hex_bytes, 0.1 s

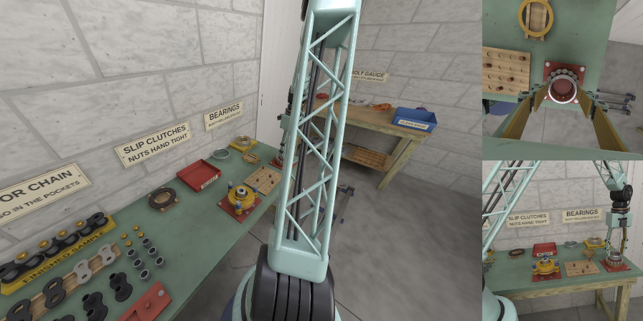R 282 566 843, 0 100 0, 65 0 76, 78. Base. Camera 670, 0 61 79, 100 0 0

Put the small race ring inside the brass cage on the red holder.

8018008288008008009BD800800800
